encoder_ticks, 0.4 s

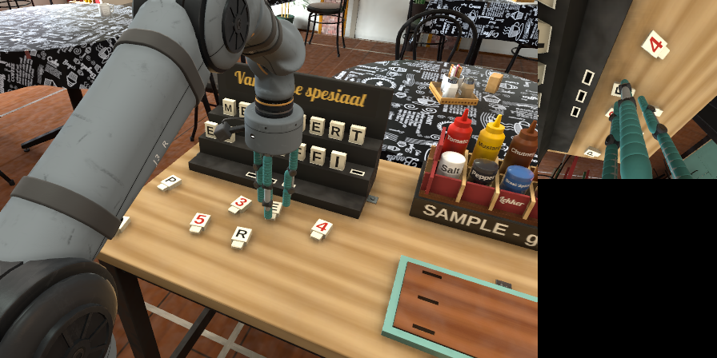R joints 14 -17 55 66 -19 69 3, 684 -8 37, 0 0 -100, -33 -95 0, 44. Torso joints 712. Base. Camera 153 -252 511, 74 35 -58, 43 -90 1
2205,1853,2678,2800,1836,2834,2084,44,712,0,0,2048

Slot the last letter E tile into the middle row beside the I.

2207,1851,2700,2808,1848,2798,2096,44,712,0,0,2048
